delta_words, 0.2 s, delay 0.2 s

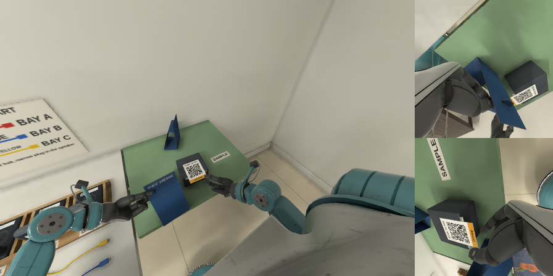R 4 491 285, -91 2 42, 7 99 10, 20, tips 15 22 124, 15 71 125, 7 44 74. L -192 460 210, 83 0 55, -6 -99 10, 0, tips 16 -41 124, 17 -51 125, 6 -45 62. Base. Camera 593, 0 68 73, 100 0 0

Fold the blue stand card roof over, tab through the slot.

R left 1 down 25 away 1 tipnear 6 cw 4 tipleft 4t500500500i500500500m500500500 L right 0 open 1t507472486i505525487m500500500 B500500500
